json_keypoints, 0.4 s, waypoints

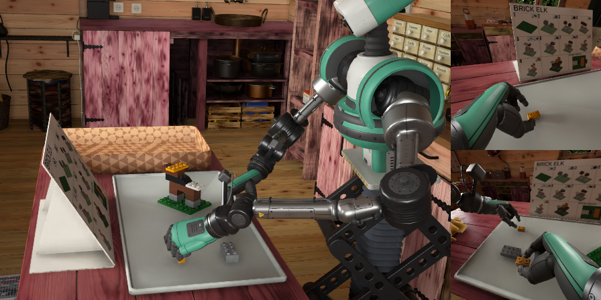R 393 156 73, -7 60 -79, 99 12 0, 3, tips 15 32 124, 16 57 126, 6 44 64, -10 41 57, -22 41 52. L 544 266 55, 10 -60 -79, -99 -16 0, 17, tips 15 -24 124, 16 -69 125, 6 -43 74, -10 -40 66, -22 -39 60. Base. Camera 556 1507 711, -8 -95 -32, -100 7 4
{"right": {"points": [401.8, 83.1, 168.6, 381.7, 154.3, 73.4, 405.0, 157.1, 73.5], "thumb": [14.8, 32.1, 124.3], "index": [15.8, 56.9, 125.5], "middle": [6.2, 44.2, 64.2], "ring": [-10.0, 41.3, 56.7], "little": [-21.5, 40.8, 51.5]}, "left": {"points": [531.5, 338.4, 149.6, 525.6, 262.8, 54.8, 562.1, 268.8, 55.0], "thumb": [15.2, -24.2, 124.2], "index": [15.5, -69.1, 125.0], "middle": [5.9, -43.3, 74.1], "ring": [-9.7, -40.4, 65.9], "little": [-21.5, -39.2, 59.7]}, "base": [0.0, 0.0, 0.000]}

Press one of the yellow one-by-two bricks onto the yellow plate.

{"right": {"points": [465.2, 5.3, 202.3, 431.3, 71.2, 107.4, 450.1, 77.9, 107.5], "thumb": [16.6, 50.2, 118.5], "index": [18.5, 40.0, 118.7], "middle": [6.2, 45.2, 62.9], "ring": [-10.1, 43.4, 55.4], "little": [-21.5, 41.8, 50.4]}, "left": {"points": [531.3, 338.4, 149.8, 525.7, 262.9, 55.0, 561.9, 268.9, 55.2], "thumb": [15.4, -24.7, 123.8], "index": [15.4, -69.4, 125.0], "middle": [5.8, -43.3, 74.5], "ring": [-9.5, -40.4, 65.9], "little": [-21.3, -38.8, 59.6]}, "base": [0.1, 0.0, 0.000]}
